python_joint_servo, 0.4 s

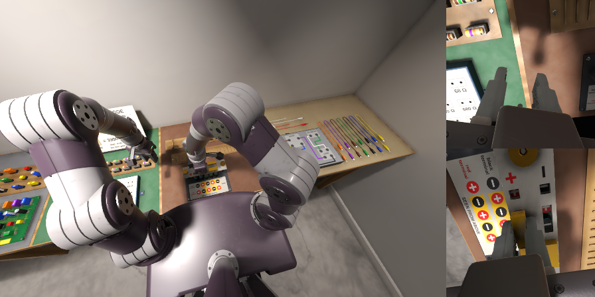R joints -41 13 33 109 0 25 -50, 304 22 102, 0 0 -100, 100 1 0, 15. L joints 9 14 26 107 0 33 -28, 398 245 135, -1 0 -100, -33 -94 0, 33. Torso joints 743. Base. Camera 9 -14 754, 51 -11 -85, -22 -98 0
right.servo_j([-0.711, 0.227, 0.576, 1.896, 0.004, 0.441, -0.876])
right.gripper.move(0.015)
left.servo_j([0.160, 0.248, 0.454, 1.871, -0.004, 0.574, -0.493])
left.gripper.move(0.033)
torso.move(0.743)
base.move(0.000, 0.000, 0.000)

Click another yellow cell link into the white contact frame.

right.servo_j([-0.712, 0.240, 0.586, 1.892, 0.004, 0.422, -0.876])
right.gripper.move(0.000)
left.servo_j([0.160, 0.247, 0.454, 1.872, -0.004, 0.573, -0.493])
